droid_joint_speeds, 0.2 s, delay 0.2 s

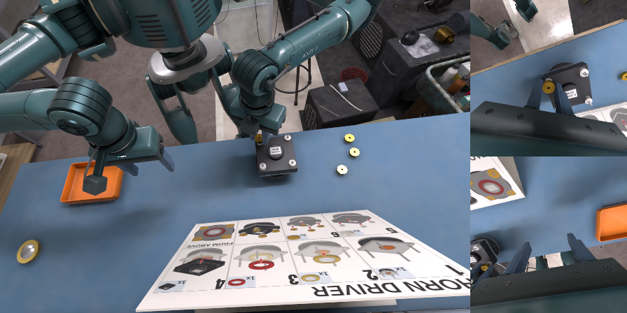R joints 103 47 -92 108 -79 95 -99, 428 -190 164, -1 0 -100, -34 -94 1, 72. L joints 85 26 -83 103 86 -95 -157, 430 65 92, 1 0 -100, 79 61 1, 23. Torso joints 380. Base. Camera 705 -56 587, -45 8 -89, 41 90 -13

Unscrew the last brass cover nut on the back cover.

[0.00, 0.00, 0.00, 0.00, 0.00, 0.00, 0.00, 0.35, 0.03, 0.00, -0.04, 0.00, 0.01, 0.02, 0.82, 0.87, 0.002, 0.000, 0.000, 0.00]
